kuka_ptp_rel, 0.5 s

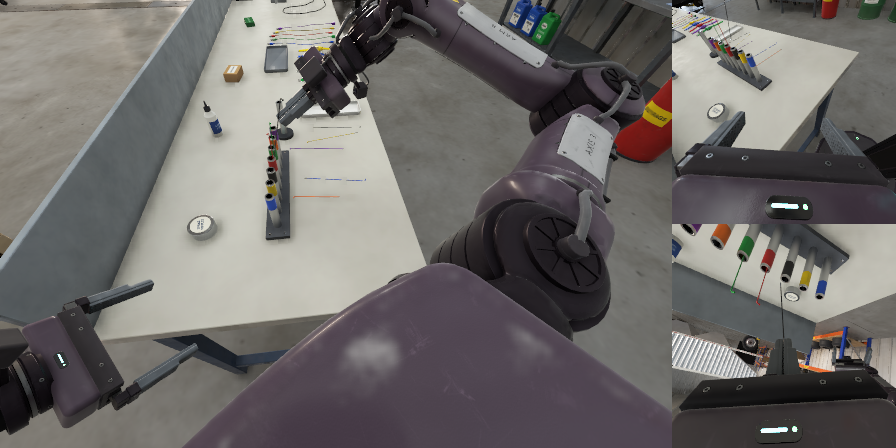R joints 104 88 -87 102 -60 39 38, 509 -313 265, 39 71 -58, -91 24 -33, 1. L joints 24 58 -18 138 -65 8 -127, 358 44 168, 12 -82 -56, -97 1 -23, 110. Torso joints 707. Camera 106 -53 549, 42 -42 -80, -71 -71 0

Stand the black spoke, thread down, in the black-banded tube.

R: PTP_REL {A1 5.54, A2 -11.76, A3 -3.48, A4 -8.23, A5 -7.80, A6 -3.66, A7 16.83}
R: GRIP(0.5)
L: PTP_REL {A1 -0.27, A2 0.05, A3 -0.02, A4 0.06, A5 0.15, A6 -0.15, A7 -0.19}
SET_torso({t1 1.3})
